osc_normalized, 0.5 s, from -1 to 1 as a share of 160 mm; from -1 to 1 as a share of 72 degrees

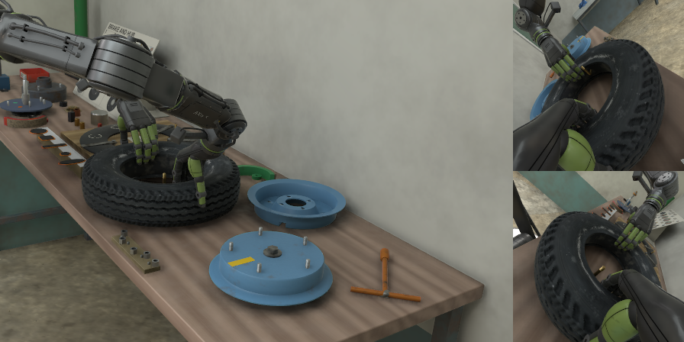R 417 -376 68, 0 0 -100, 11 99 0, 78, tips 15 -1 126, 20 92 126, 4 93 126, -12 94 122, -28 97 106. L 448 -99 74, 5 0 -100, 11 99 1, 77, tips 15 1 124, 21 -91 126, 4 -92 126, -12 -93 122, -27 -92 108. Base. Camera -386 -1405 607, 65 67 -34, 73 -68 7

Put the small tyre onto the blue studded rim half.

[0.000, -0.004, 0.053, 0.000, 0.000, 0.000, -0.33, 0.000, 0.000, 0.000, 0.000, 0.000, 0.000, 0.000, 0.000, 0.000, 0.000, 0.000, 0.000, 0.001, -0.018, 0.008, 0.006, -0.002, 0.048, 0.000, 0.000, 0.000, -0.30, 0.000, 0.000, 0.000, 0.000, 0.000, 0.000, 0.000, 0.000, 0.000, 0.000, 0.000, 0.000, 0.000, 0.000, 0.000, 0.000, 0.000, 0.000]
